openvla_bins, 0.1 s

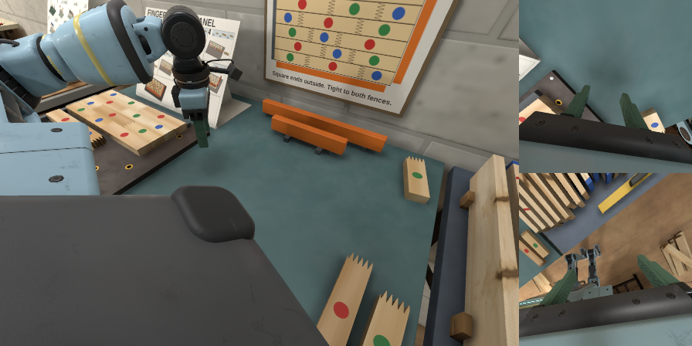R 307 232 -120, 0 72 69, 54 58 -61, 110. L -131 -92 532, 0 72 69, 12 69 -71, 55. Base. Head 57 44. Camera 1242, 0 -72 -69

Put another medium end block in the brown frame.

128 128 128 128 128 128 255 150 132 125 129 121 120 128 128 128 128 128 128
